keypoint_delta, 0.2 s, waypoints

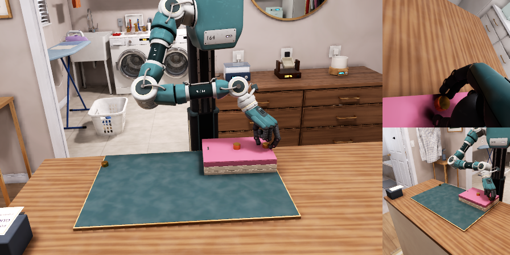R 240 534 1089, -1 100 0, 83 0 -56, 34, tips 15 22 124, 24 71 125, 6 71 125, -10 40 65, -21 40 59. Base. Camera 1495, -2 39 92, 100 4 0

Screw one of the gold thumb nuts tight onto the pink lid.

R499499498499501479508500526t500500500i501501500m500501500r500500501l500500500 B500500500
